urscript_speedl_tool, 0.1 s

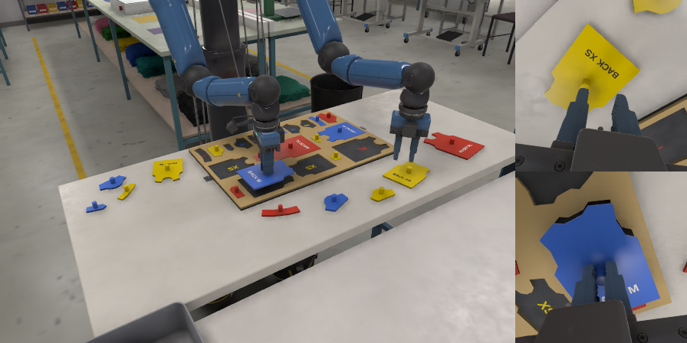R 1 575 931, -1 100 0, 25 0 -97, 13. L 384 569 962, -1 100 0, -95 -1 31, 30. Base. Camera 630, -2 53 85, 100 4 0

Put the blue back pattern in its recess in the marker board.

speedl(in_tool([-0.002, -0.002, 0.063, 0.00, 0.00, 0.00]), a=5) # right
rq_move(255) # right
speedl(in_tool([-0.012, -0.058, 0.065, 0.07, 0.01, 0.11]), a=5) # left
rq_move(175) # left
set_base([0.000, 0.000, 0.00])
